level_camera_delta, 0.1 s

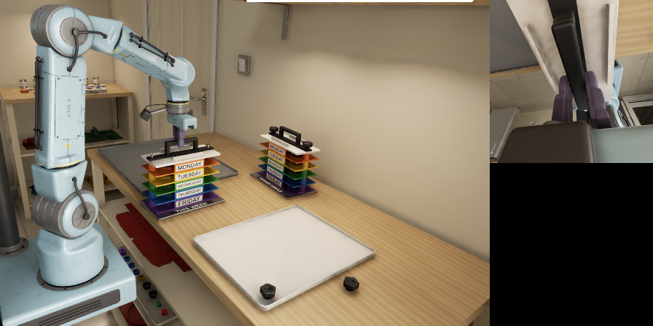R -181 344 1049, 0 100 -1, 62 0 -79, 15. Base. Camera 546, 2 36 93, 100 -6 0

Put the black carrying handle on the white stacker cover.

R500502500500500500515
